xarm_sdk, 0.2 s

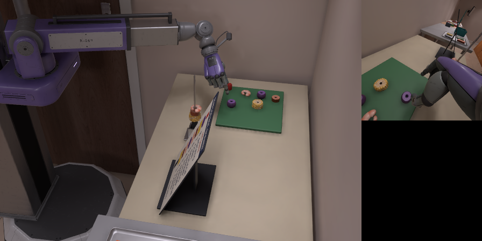R 756 101 120, 39 3 -92, 9 -100 1, 33, tips 15 10 122, 15 81 123, 6 36 87, -9 32 78, -18 32 70. Base. Camera 804 -1246 1030, -13 77 -63, 99 15 -3
arm.set_servo_cartesian([756.1, 101.4, 120.0, 179.6, -23.2, 5.5])
arm.set_gripper_position(300)
arm.move_thumb(15.0, 10.5, 121.9)
arm.move_index(15.3, 80.7, 123.2)
arm.move_middle(6.4, 36.0, 86.7)
arm.move_ring(-8.6, 31.5, 77.7)
arm.move_little(-18.0, 31.7, 69.9)
base.move(0.0, 0.0, 0.0)

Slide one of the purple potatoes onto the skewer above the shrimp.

arm.set_servo_cartesian([797.8, 131.0, 103.8, 179.9, -23.8, 9.3])
arm.set_gripper_position(277)
arm.move_thumb(15.0, 13.3, 122.3)
arm.move_index(15.3, 81.8, 123.4)
arm.move_middle(6.3, 36.0, 86.5)
arm.move_ring(-8.6, 31.2, 78.1)
arm.move_little(-17.4, 32.0, 70.5)
base.move(-0.2, 0.0, 0.0)
